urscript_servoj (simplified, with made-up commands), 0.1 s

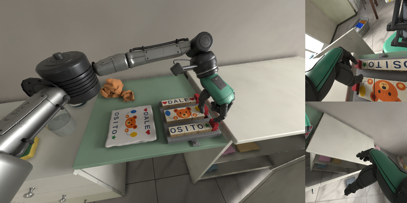R joints 75 128 -22 119 124 -78 10, 352 -408 313, 0 0 -100, 100 0 0, 96, tips 15 -12 123, 21 106 124, 4 106 125, -13 107 122, -28 104 102. L joints 108 14 -89 75 126 -78 -71, 487 -84 66, -1 -1 -100, 62 78 -1, 21, tips 15 -21 124, 15 -71 125, 6 -43 74, -10 -40 66, -22 -39 60. Torso joints 129. Base. Head 15 28. Camera 211 23 376, 68 22 -69, 24 -97 -7
right: servoj([1.3116, 2.2398, -0.3814, 2.0726, 2.1565, -1.3540, 0.1801])
right: rq_move(0)
right: set_thumb([0.015, -0.012, 0.123])
right: set_index([0.021, 0.106, 0.124])
right: set_middle([0.004, 0.106, 0.125])
right: set_ring([-0.013, 0.107, 0.122])
right: set_little([-0.028, 0.104, 0.102])
left: servoj([1.8789, 0.2405, -1.5500, 1.3058, 2.1979, -1.3634, -1.2355])
left: rq_move(200)
left: set_thumb([0.015, -0.021, 0.124])
left: set_index([0.015, -0.071, 0.125])
left: set_middle([0.006, -0.043, 0.074])
left: set_ring([-0.010, -0.040, 0.066])
left: set_little([-0.022, -0.039, 0.060])
set_torso([0.129])
set_base([0.000, 0.000, 0.0000])
set_head([0.2547, 0.4920])

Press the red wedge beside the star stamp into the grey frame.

right: servoj([1.2998, 2.2342, -0.3767, 2.0669, 2.1528, -1.3521, 0.1813])
left: servoj([1.8528, 0.2307, -1.5621, 1.2867, 2.1773, -1.3542, -1.2552])
left: rq_move(198)
left: set_thumb([0.016, -0.022, 0.124])
left: set_index([0.015, -0.071, 0.126])
left: set_middle([0.006, -0.044, 0.074])
left: set_little([-0.021, -0.039, 0.060])
set_base([0.000, 0.000, -0.0002])
